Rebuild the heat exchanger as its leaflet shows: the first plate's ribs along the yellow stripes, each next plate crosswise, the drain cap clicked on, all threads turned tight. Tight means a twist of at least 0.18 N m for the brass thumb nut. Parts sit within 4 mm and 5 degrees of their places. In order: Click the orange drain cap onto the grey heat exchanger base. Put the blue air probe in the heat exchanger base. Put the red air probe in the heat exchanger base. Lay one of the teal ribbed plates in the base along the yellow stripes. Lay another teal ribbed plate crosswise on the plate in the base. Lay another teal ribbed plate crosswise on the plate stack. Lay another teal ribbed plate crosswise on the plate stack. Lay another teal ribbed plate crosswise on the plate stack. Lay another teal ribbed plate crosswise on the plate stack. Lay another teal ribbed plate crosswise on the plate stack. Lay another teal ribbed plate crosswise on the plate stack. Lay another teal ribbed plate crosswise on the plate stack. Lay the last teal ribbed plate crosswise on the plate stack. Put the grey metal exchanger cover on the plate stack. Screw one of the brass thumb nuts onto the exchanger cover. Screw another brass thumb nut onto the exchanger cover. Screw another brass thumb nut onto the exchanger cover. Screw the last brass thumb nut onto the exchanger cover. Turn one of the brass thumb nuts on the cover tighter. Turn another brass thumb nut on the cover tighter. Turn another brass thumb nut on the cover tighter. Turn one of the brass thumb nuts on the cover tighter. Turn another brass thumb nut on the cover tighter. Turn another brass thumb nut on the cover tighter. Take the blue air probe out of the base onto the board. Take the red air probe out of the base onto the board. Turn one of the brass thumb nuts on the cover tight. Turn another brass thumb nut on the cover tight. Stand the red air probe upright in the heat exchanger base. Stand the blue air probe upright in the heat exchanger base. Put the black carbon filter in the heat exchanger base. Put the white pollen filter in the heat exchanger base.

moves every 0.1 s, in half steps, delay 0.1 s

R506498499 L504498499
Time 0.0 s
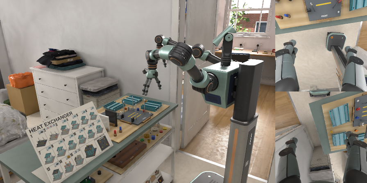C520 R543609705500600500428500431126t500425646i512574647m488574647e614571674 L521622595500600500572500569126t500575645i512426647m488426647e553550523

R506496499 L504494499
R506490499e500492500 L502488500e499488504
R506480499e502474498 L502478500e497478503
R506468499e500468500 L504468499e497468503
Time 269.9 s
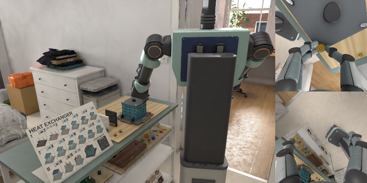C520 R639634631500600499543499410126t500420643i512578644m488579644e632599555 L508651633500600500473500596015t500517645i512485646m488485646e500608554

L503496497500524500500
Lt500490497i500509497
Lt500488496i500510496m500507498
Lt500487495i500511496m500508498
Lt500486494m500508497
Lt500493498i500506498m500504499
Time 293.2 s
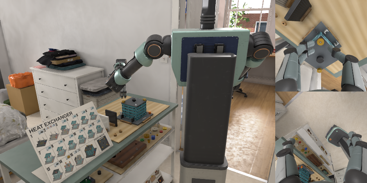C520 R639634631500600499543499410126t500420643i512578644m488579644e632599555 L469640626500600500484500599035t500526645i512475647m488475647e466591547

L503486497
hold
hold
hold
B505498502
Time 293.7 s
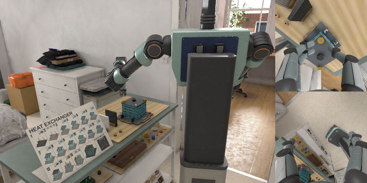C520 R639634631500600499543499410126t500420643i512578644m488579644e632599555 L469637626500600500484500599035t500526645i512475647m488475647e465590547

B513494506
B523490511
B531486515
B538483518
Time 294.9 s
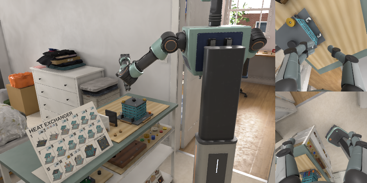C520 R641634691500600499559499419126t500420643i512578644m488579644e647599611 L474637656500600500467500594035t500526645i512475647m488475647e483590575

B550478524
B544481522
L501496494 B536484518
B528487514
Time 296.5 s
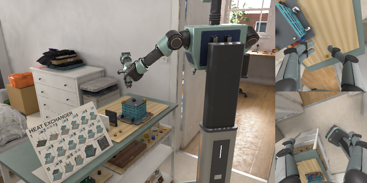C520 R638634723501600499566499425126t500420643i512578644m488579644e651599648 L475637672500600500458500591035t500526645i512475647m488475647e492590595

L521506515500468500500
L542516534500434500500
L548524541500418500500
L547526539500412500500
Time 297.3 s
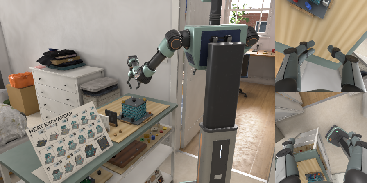C520 R637634723501600499566499425126t500420643i512578644m488579644e651599648 L488646685501600500401501515035t500526645i512475647m488475647e506600607

L540524531500408502500
L538524531500410500500
L536526531502410500500
L537528529502410500500
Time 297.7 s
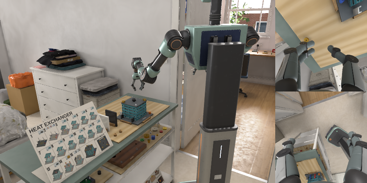C520 R637634723501600499566499425126t500420643i512578644m488579644e651599648 L496652692500600500413500450035t500526645i512475647m488475647e516602615

L537530529500410500500
L535530528500410500500
L535534528500410500500
R502498498 L533540526500412500500
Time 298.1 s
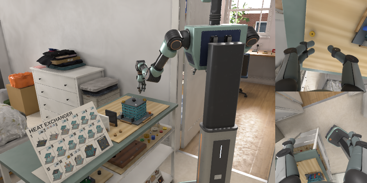C520 R637634723501600499566499425126t500420643i512578644m488579644e651599648 L504660699500600500464500407035t500526645i512475647m488475647e524603621

L532546523502410500500
L526552520502414500500
L519556515500430500500
L512550509500454500500
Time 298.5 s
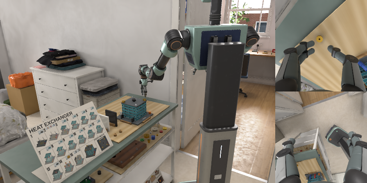C520 R638634723501600499566499425126t500420643i512578644m488579644e651599648 L510671704500600500528500404035t500526645i512475647m488475647e530602627

L508530502502478500500
L502508498502494500500
hold
hold
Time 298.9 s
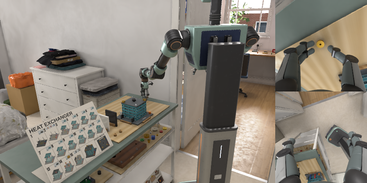C520 R638634723501600499566499425126t500420643i512578644m488579644e651599648 L511677705500600500542500409035t500526645i512475647m488475647e532600630

L501512496
L501526496
L500530498
L500526498
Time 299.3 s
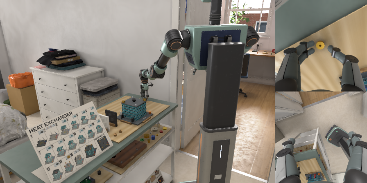C520 R638634723501600499566499425126t500420643i512578644m488579644e651599648 L511681705500600500542500409035t500526645i512475647m488475647e532600631

L503512497
L503500497
hold
hold
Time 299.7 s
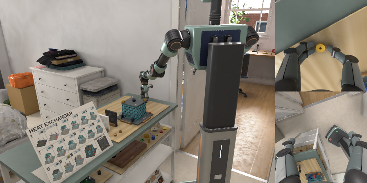C520 R638634723501600499566499425126t500420643i512578644m488579644e651599648 L511684705500600500542500409035t500526645i512475647m488475647e532598633

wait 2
Lt500492500i500505500m500508500
Lt500490500m500510500
Lt500495500i500505500m500505500
Lt500496500i500505500m500505500
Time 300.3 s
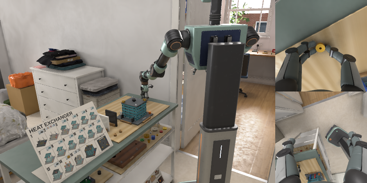C520 R638634723501600499566499425126t500420643i512578644m488579644e651599648 L511684705500600500542500409022t500519645i512478647m488481647e532598633

Lt500501500i500505500m500501500
Lt500499500i500501500
Lt500496499i500502499m500504499
Lt500495498
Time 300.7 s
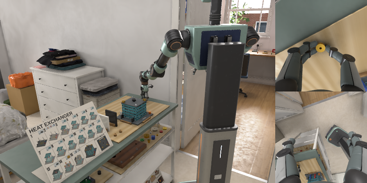C520 R638634723501600499566499425126t500420643i512578644m488579644e651599648 L511684705500600500542500409020t500519646i512482647m488482647e532598633

L502484498t500496499
L502460500t500496499
L505438513t500496499i500502499m500504498
L507424532i500503499m500505498
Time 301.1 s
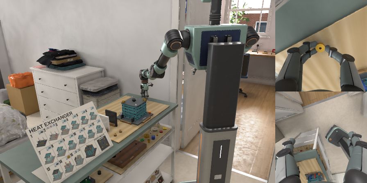C520 R638634723501600499566499425126t500420643i512578644m488579644e651599648 L511679706500600500542500409018t500518645i512482646m488482647e532599631

L511428543t500495498
L512440548498500502500t500494498
L509460535t500495499m500504499
L505480515t500496499
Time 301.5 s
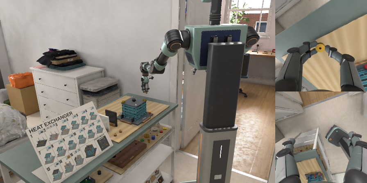C520 R638634723501600499566499425126t500420643i512578644m488579644e651599648 L512665716500600500542500409017t500517645i512483646m488483646e533593638

hold
L501496494
hold
B496499503
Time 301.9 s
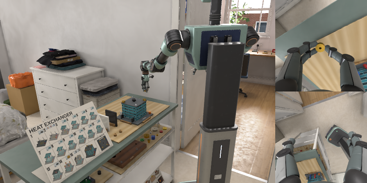C520 R638634723501600499566499425126t500420643i512578644m488579644e651599648 L513664717500600499542500409018t500517645i512483646m488483647e533591641

B485498511
B469495523
B456492534
B447490540
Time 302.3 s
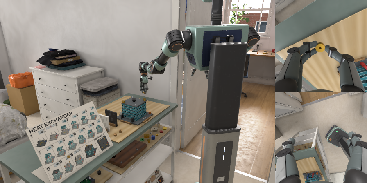C520 R633635717501600498570498428126t500420643i512578644m488579644e651599643 L508665705500600498546498411018t500517645i512483646m488483647e533591632

B446490541
L505494495502500500500 B449490538
B459492531
B474495520
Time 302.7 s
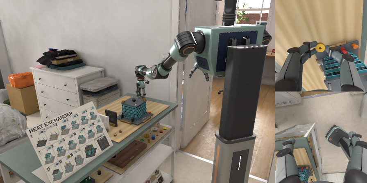C520 R624633692501600500578500437126t500420643i512578644m488579644e650599624 L502663666500600500556500417018t500517645i512483646m488483647e534591599

B490498509
hold
hold
hold
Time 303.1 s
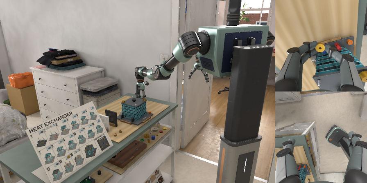C520 R622634691501600499579499439126t500420643i512578644m488579644e650598620 L501664661500600500558500419018t500517645i512483646m488483647e535590590

hold
hold
hold
hold
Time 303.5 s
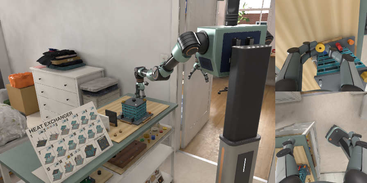C520 R622634690501600500579499439126t500420643i512578644m488579644e650599619 L501664660500600500558500419018t500517645i512483646m488483647e535592590

hold
hold
L499476496500480500500
L498456489500458500500
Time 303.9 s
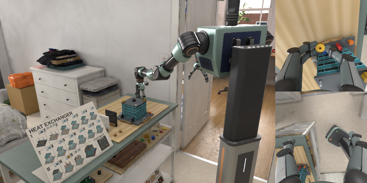C520 R622634691501600499579499439126t500420643i512578644m488579644e650599620 L501664661500600500560500420018t500517645i512483646m488483647e535591590

L494454489500436500500
L492464488500420500500
L492472490500414500500
L492476490500410500500t500494498m500505499
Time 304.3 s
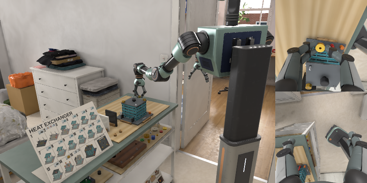C520 R622634690501600499579499439126t500420643i512578644m488579644e650599619 L499655659500600500591500459018t500517645i512483646m488483647e534593587

L490478490500412500500m500506498
L488478487500410500500
L489478485500412500500
L489478485500410500500
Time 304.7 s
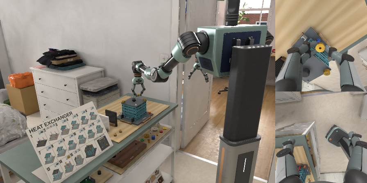C520 R622634691501600499579499439126t500420643i512578644m488579644e650599620 L496651657500600500597500525017t500517645i512482646m488483646e532593586

L487480485500410500500
L487482487500410502500
L487484485500412500500
L485482484500412500500
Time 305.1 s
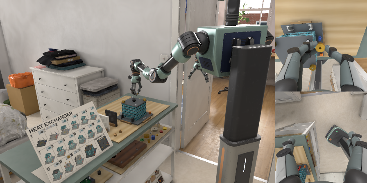C520 R622634690501600499579499439126t500420643i512578644m488579644e650599620 L493647654500600500560500580017t500517645i512482646m488483646e530593584

L483482484500412500500
L483486482500412500500
L485498482500420500500
L485508484500434500500
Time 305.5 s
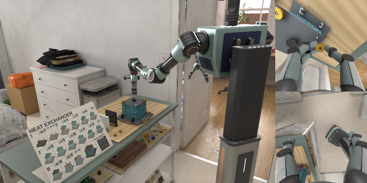C520 R622634690501600499579499439126t500420643i512578644m488579644e650599620 L489645651500600500499500600017t500517645i512482646m488483646e527593581

L492506490500462500500
Lt500496498i500502500m500504499
hold
hold
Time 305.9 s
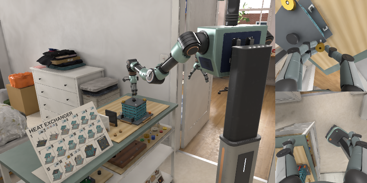C520 R622634690501600499579499439126t500420643i512578644m488579644e650599620 L487646650500600500475500597017t500517645i512482646m488483647e525594580

hold
hold
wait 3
L499498496
L495500495
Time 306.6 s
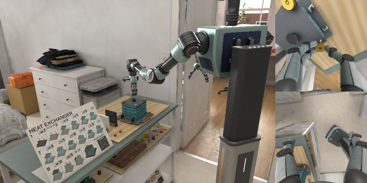C520 R622634690501600499579499439126t500420643i512578644m488579644e650599620 L487646650500600500476500597017t500517645i512482647m488483647e525594580

L493500496
L495500497
L495500497
L497500497
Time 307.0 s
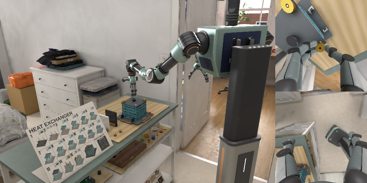C520 R622634690501600499579499439126t500420643i512578644m488579644e650599620 L486647649500600500476500597017t500517645i512482647m488483647e525593580

L498500498
L501502496
L503502497
L503504497
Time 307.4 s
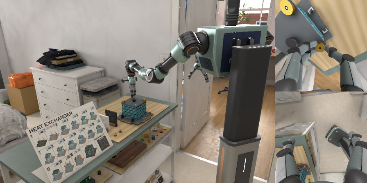C520 R622634690501600499579499439126t500420643i512578644m488579644e650599620 L485648649500600500476500597017t500517645i512482647m488483647e524593580

L502504498
L502502498
hold
hold
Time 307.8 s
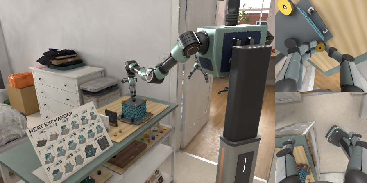C520 R622634690501600499579499439126t500420643i512578644m488579644e650599620 L485649649500600500476500597017t500517645i512482647m488483647e525593580

L502502498
L502508498
L502508498
L505506497500506502500
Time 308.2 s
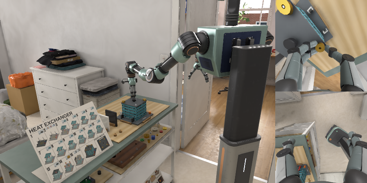C520 R622634690501600499579499439126t500420643i512578644m488579644e650599620 L485650649500600500476500597017t500517645i512482647m488483647e525593580

L505502497500546502500
L505500497500588500500i500503499
L505500497500606500500t500495499i500504499
L505500497500610500500m500506498
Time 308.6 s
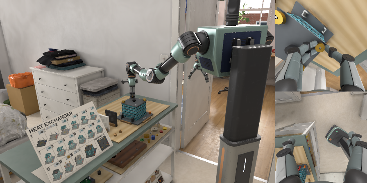C520 R622634690501600499579499439126t500420643i512578644m488579644e650599620 L485651649500600500509500600017t500517645i512482647m488483647e525593580

L505500497500610500500
L505500497500612500500t500495498
L503500497500612500500
L503500497500612500500
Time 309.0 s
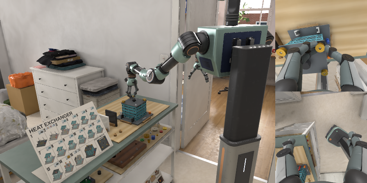C520 R622634690501600499579499439126t500420643i512578644m488579644e650599620 L485651649500600500579500561017t500517645i512482647m488483646e525594579

L503500497500612500500
L503498497498612500500
L503498497498612500500
L501500496500612500500
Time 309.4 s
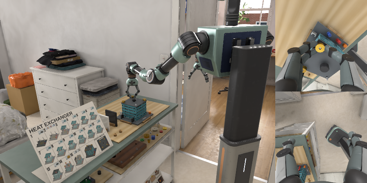C520 R622634690501600499579499439126t500420643i512578644m488579644e650599620 L485651648500600500599500483017t500517645i512483647m488483646e525594579

L501498496500612500500
L501498496500614500500
L500498498500612500500
L500498498500612500500
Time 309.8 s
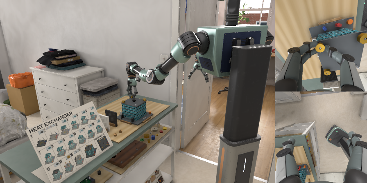C520 R622634690501600499579499439126t500420643i512578644m488579644e650599620 L485651648499600500553500415017t500517645i512483647m488484646e525594578

L500498498500612500500
L500498498500612500500
L500498498500612500500
L502498498500610500500
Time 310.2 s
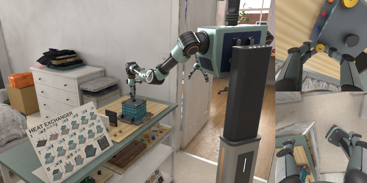C520 R622634690501600499579499439126t500420643i512578644m488579644e650599620 L484651648500600500473500404017t500517645i512483646m488484646e525594578

L502498500500612502500
L502498500500614502500
L502498500500610500500
L502498500498610500500
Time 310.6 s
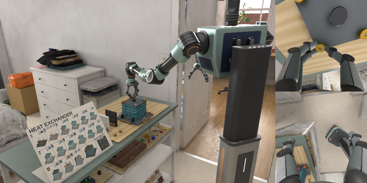C520 R622634690501600499579499439126t500420643i512578644m488579644e650599620 L484651648499600501411500455017t500517645i512483646m488484646e525594579

L502498500500610502500
L504498501500612500500
L504498499500610500500
L504498499500602500500
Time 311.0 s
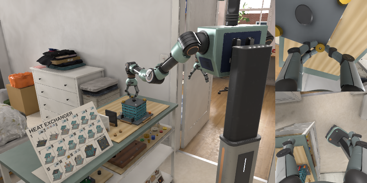C520 R622634690501600499579499439126t500420643i512578644m488579644e650599620 L484651649500600500407500536017t500517645i512483647m488484646e525593580

L502498498500566500500t500495499m500504499
L502498498
hold
hold
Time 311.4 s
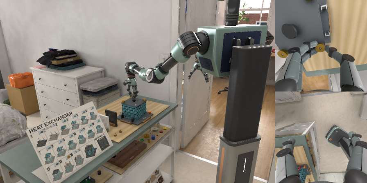C520 R622634690501600499579499439126t500420643i512578644m488579644e650599620 L484651649500600500435500576017t500517645i512483647m488484646e525593580

L503494497t500498499i500502499m500502499
L503492497500494500500t500500499i500501500m500501500
L501492496500454500500t500501500i500498500m500498500
L501492496502412500500t500502500i500497500m500497500
L503494497502394500500t500504500i500496500m500496500
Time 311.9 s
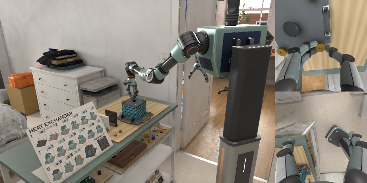C520 R622634690501600499579499439126t500420643i512578644m488579644e650599620 L484651649500600500425500566019t500518645i512482647m488483647e525593580

L503496497500390500500t500506500i500494500m500495500
L503498495498390500500t500505500i500496500
L503498497500386500500m500497500
L503498497500388500500
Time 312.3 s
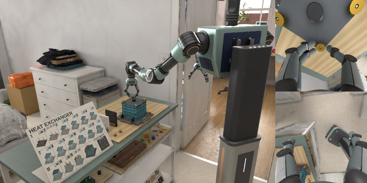C520 R622634690501600499579499439126t500420643i512578644m488579644e650599620 L484650649500600500400500491029t500524645i512477647m488478647e525593579

L503498495500388500500
L503496495500390500500
L503496497500388500500
L504498499502390500500
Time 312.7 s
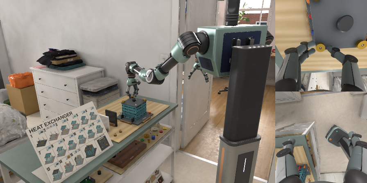C520 R622634690501600499579499439126t500420643i512578644m488579644e650599620 L485650648500600500440500420032t500525645i512476647m488476647e525594578

L504498499502386500500
L505498497500386500500
L504496499500388500500
L504496499500390500500
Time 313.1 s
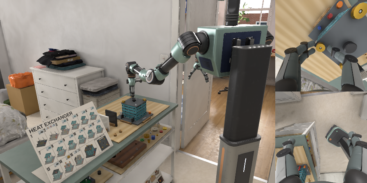C520 R622634690501600499579499439126t500420643i512578644m488579644e650599620 L485651648499600500520500402032t500525645i512476647m488476647e525594578

L504496499502388500500
L504498499502390500500
L504498499500388500500
L502496500500390500500
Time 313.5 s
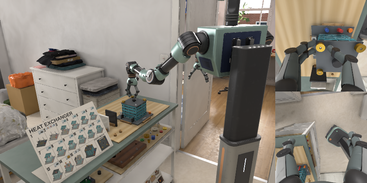C520 R622634690501600499579499439126t500420643i512578644m488579644e650599620 L485651648499600500586501449032t500525645i512476647m488476647e525594578

L502496500502390500500
L502498498502388500500
L502498498500388500500
L502498498500388500500
